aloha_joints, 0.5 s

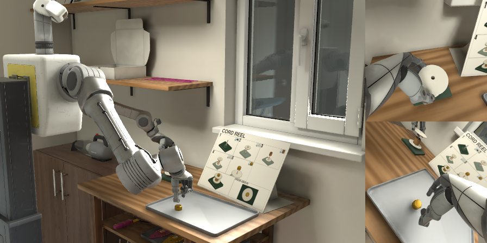R joints -11 54 -31 125 17 -48 32, 429 -324 50, 2 0 -100, 94 34 2, 25, tips 15 22 122, 17 80 123, 7 47 80, -11 43 71. L joints 62 34 -76 66 -107 36 -117, 690 3 100, -19 -52 -83, -97 -5 25, 61, tips 12 -8 134, 27 -95 135, 7 -77 133, -11 -47 60. Torso joints 880. Base. Camera -703 -1446 673, 70 69 -19, 70 -72 -1
[1.076, 0.587, -1.329, 1.148, -1.871, 0.620, -2.040, 0.59, 0.012, -0.008, 0.134, 0.027, -0.095, 0.135, 0.007, -0.077, 0.133, -0.011, -0.047, 0.060, -0.190, 0.951, -0.549, 2.189, 0.304, -0.838, 0.550, 0.24, 0.015, 0.022, 0.122, 0.017, 0.080, 0.123, 0.007, 0.047, 0.080, -0.011, 0.043, 0.071, 0.880, 0.000, 0.000, 0.000]

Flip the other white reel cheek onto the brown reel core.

[1.057, 0.572, -1.330, 1.118, -1.867, 0.594, -2.065, 0.45, 0.008, -0.027, 0.132, 0.025, -0.082, 0.136, 0.007, -0.077, 0.133, -0.011, -0.047, 0.060, -0.190, 0.951, -0.549, 2.189, 0.305, -0.838, 0.550, 0.24, 0.016, 0.022, 0.122, 0.017, 0.080, 0.123, 0.007, 0.047, 0.080, -0.011, 0.044, 0.071, 0.880, 0.000, 0.000, 0.000]
